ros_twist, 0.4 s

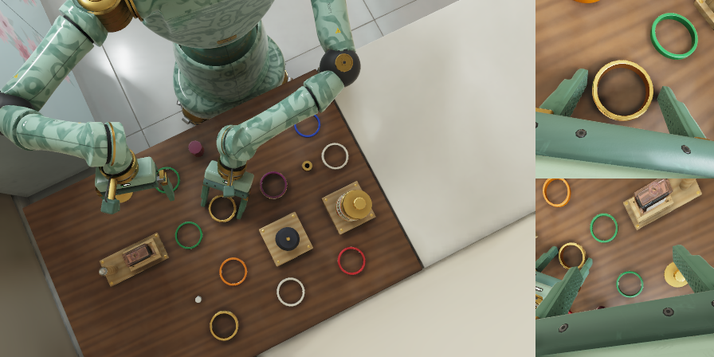R 558 -317 988, 39 -7 -92, -18 -98 -1, 110. L 617 -175 816, 52 -45 -73, -64 -77 1, 86. Base. Camera 733 -97 1924, -13 5 -99, 36 93 0

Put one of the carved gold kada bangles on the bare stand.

right_twist: {linear: {x: 0.000, y: 0.000, z: 0.000}, angular: {x: 0.00, y: 0.00, z: 0.00}}
right_gripper: {position: 0.110}
left_twist: {linear: {x: -0.001, y: -0.001, z: -0.002}, angular: {x: 0.00, y: 0.00, z: 0.00}}
left_gripper: {position: 0.055}
cmd_vel: {linear: {x: 0.000, y: 0.000}, angular: {z: 0.000}}
